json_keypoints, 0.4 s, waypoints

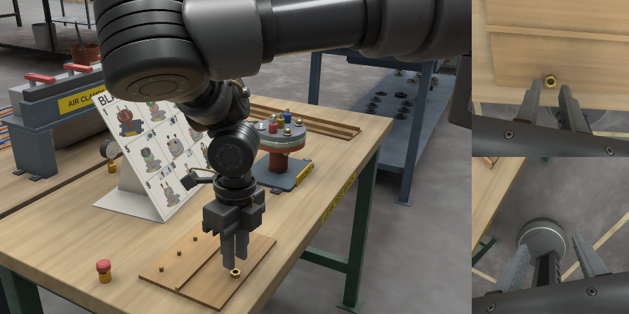R 425 -329 318, 0 0 -100, -27 -96 0, 57. L 316 435 49, 0 -1 -100, 27 -96 1, 24. Base. Camera -201 807 541, 73 -53 -42, -59 -81 0
{"right": {"points": [425.0, -328.5, 438.1, 435.6, -291.2, 318.1, 415.0, -365.8, 318.1]}, "left": {"points": [316.0, 435.2, 169.3, 322.0, 413.1, 49.4, 310.2, 455.9, 49.2]}, "base": [0.0, 0.0, 0.000]}

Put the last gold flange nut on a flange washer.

{"right": {"points": [425.6, -328.6, 437.8, 436.2, -291.4, 317.8, 415.5, -366.0, 317.8]}, "left": {"points": [315.3, 435.0, 142.4, 321.3, 412.9, 22.6, 309.5, 455.7, 22.3]}, "base": [0.1, 0.0, 0.000]}
